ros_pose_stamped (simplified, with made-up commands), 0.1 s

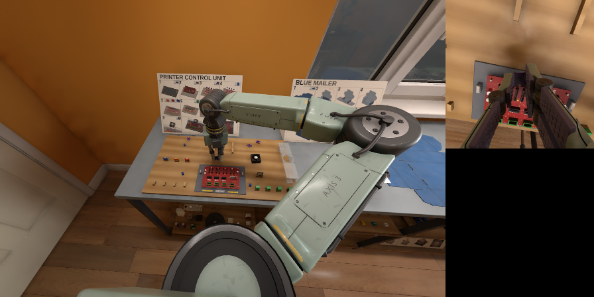R 630 59 78, 1 0 -100, 21 -98 0, 14. Base. Head 4 48. Camera 234 6 568, 67 5 -74, 7 -100 0
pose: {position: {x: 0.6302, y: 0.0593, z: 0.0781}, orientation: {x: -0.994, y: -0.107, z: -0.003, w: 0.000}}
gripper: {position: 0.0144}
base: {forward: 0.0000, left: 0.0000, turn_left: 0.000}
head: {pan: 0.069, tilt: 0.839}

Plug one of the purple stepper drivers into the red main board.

pose: {position: {x: 0.5982, y: 0.0301, z: 0.0731}, orientation: {x: -1.000, y: -0.029, z: 0.001, w: 0.000}}
gripper: {position: 0.0000}
base: {forward: -0.0002, left: 0.0000, turn_left: 0.000}
